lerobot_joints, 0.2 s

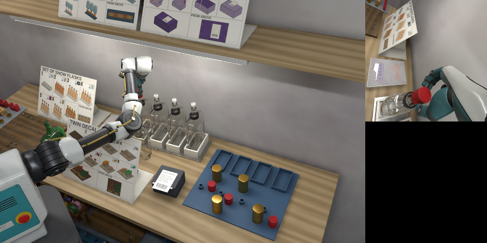R joints 36 70 65 70 -79 -21, 435 -691 308, 0 0 -100, 100 -5 0, 40, tips 15 19 124, 24 74 125, 6 74 125, -10 40 66, -21 39 60. Torso joints 381. Base. Camera -962 -173 1328, 67 -36 -65, -53 -85 -8
{"j1.pos": 36.4, "j2.pos": 69.5, "j3.pos": 64.5, "j4.pos": 70.3, "j5.pos": -79.1, "j6.pos": -21.5, "grip.pos": 42, "thumb_x.pos": 15.4, "thumb_y.pos": 19.0, "thumb_z.pos": 124.5, "index_x.pos": 23.8, "index_y.pos": 74.3, "index_z.pos": 125.2, "middle_x.pos": 6.4, "middle_y.pos": 74.1, "middle_z.pos": 125.5, "ring_x.pos": -9.7, "ring_y.pos": 40.2, "ring_z.pos": 65.9, "little_x.pos": -21.0, "little_y.pos": 39.0, "little_z.pos": 59.8, "t1.pos": 380.7, "forward.pos": 0.0, "left.pos": 0.0, "turn_left.pos": 0.0}

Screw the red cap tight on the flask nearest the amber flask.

{"j1.pos": 36.4, "j2.pos": 69.5, "j3.pos": 64.5, "j4.pos": 70.2, "j5.pos": -79.1, "j6.pos": -21.4, "grip.pos": 33, "thumb_x.pos": 15.4, "thumb_y.pos": 24.0, "thumb_z.pos": 124.5, "index_x.pos": 23.8, "index_y.pos": 70.9, "index_z.pos": 125.2, "middle_x.pos": 6.4, "middle_y.pos": 69.1, "middle_z.pos": 125.5, "ring_x.pos": -9.7, "ring_y.pos": 40.4, "ring_z.pos": 65.4, "little_x.pos": -20.8, "little_y.pos": 38.9, "little_z.pos": 59.8, "t1.pos": 380.7, "forward.pos": 0.2, "left.pos": 0.1, "turn_left.pos": 0.0}
